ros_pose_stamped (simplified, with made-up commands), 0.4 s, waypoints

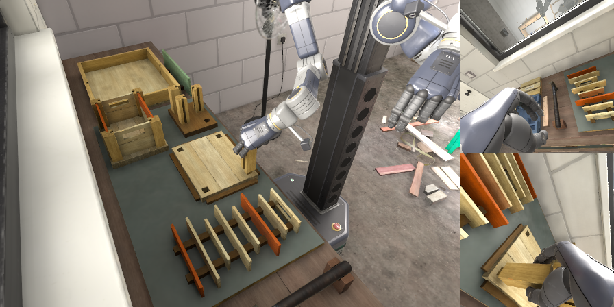R 409 88 920, -3 -49 -87, 100 0 -3, 30, tips 14 23 124, 23 67 125, 6 69 125, -10 42 56, -22 42 51. L 264 414 1195, 11 -5 -99, -93 -35 -8, 24, tips 15 -27 124, 24 -66 125, 7 -66 125, -10 -40 66, -22 -39 60. Base. Camera 783 668 1550, -34 -65 -68, -88 48 -1
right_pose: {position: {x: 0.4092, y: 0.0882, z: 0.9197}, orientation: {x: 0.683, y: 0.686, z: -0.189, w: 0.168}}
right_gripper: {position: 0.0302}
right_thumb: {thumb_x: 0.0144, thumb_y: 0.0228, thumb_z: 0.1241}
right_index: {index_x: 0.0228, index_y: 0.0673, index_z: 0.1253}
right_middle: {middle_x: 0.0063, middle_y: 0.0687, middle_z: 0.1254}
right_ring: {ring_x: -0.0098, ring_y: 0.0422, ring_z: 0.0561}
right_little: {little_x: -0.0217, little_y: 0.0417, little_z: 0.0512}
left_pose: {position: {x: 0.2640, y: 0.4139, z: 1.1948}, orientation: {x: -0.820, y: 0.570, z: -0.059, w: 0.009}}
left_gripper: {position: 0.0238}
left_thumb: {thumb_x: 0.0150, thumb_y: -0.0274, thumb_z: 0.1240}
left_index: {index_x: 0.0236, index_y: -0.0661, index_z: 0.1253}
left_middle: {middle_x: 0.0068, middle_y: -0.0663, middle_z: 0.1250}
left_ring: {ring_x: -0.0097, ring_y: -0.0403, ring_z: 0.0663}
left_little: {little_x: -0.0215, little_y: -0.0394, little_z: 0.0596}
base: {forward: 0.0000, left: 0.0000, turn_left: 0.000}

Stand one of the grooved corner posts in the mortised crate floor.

right_pose: {position: {x: 0.4083, y: 0.0876, z: 0.9079}, orientation: {x: 0.685, y: 0.684, z: -0.191, w: 0.162}}
right_gripper: {position: 0.0156}
right_thumb: {thumb_x: 0.0165, thumb_y: 0.0370, thumb_z: 0.1206}
right_index: {index_x: 0.0225, index_y: 0.0618, index_z: 0.1241}
right_middle: {middle_x: 0.0060, middle_y: 0.0609, middle_z: 0.1231}
right_ring: {ring_x: -0.0100, ring_y: 0.0424, ring_z: 0.0559}
right_little: {little_x: -0.0210, little_y: 0.0409, little_z: 0.0516}
left_pose: {position: {x: 0.2647, y: 0.4142, z: 1.1946}, orientation: {x: -0.820, y: 0.570, z: -0.059, w: 0.009}}
left_gripper: {position: 0.0243}
left_thumb: {thumb_x: 0.0152, thumb_y: -0.0278, thumb_z: 0.1242}
left_index: {index_x: 0.0236, index_y: -0.0663, index_z: 0.1253}
left_middle: {middle_x: 0.0068, middle_y: -0.0665, middle_z: 0.1251}
left_ring: {ring_x: -0.0106, ring_y: -0.0399, ring_z: 0.0663}
left_little: {little_x: -0.0212, little_y: -0.0393, little_z: 0.0589}
